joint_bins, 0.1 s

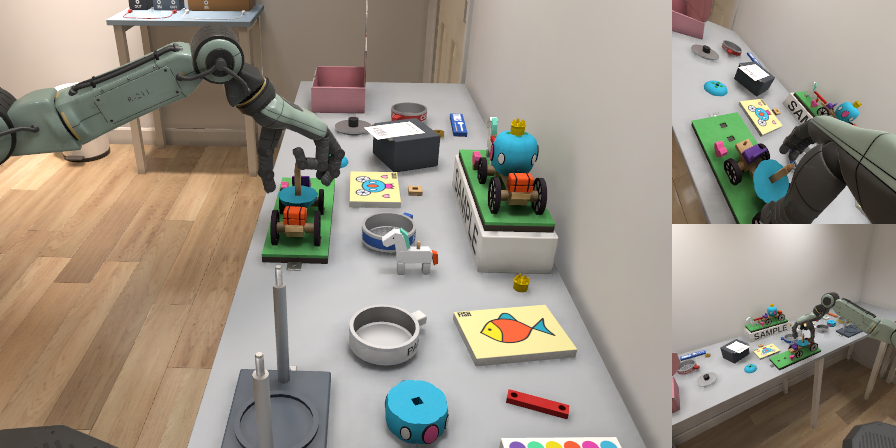R joints 23 9 102 6 -74 -9, 604 -175 111, 1 1 -100, 97 -23 0, 78, tips 19 7 149, 31 105 150, 8 105 150, -13 49 80. Torso joints 718. Base. Camera 90 -982 558, 52 70 -49, 81 -59 0

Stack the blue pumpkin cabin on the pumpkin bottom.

128 128 130 128 126 128 175 128 128 128 128 128 128 128 128 128 128 128 128 128 128 128 128
